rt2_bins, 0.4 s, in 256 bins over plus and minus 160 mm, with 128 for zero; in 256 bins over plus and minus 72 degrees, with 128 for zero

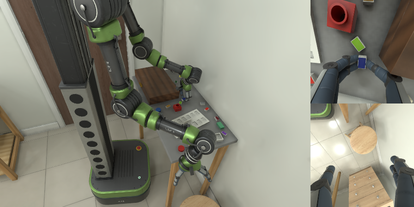R 399 -466 887, 20 -16 -97, 98 2 20, 126, tips 0 -75 146, 12 74 147, -12 74 147. L 489 140 825, 2 -5 -100, -43 90 -5, 15, tips 0 15 145, 12 -16 146, -12 -16 146. Base. Camera 192 -831 1700, 7 73 -68, 100 -8 2

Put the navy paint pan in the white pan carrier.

0 128 128 128 128 128 128 0 128 128 128 128 128 128 128 128 128 119 102 147 129 128 94 255 128 128 128 128 128 128 128 128 128 128 128 128
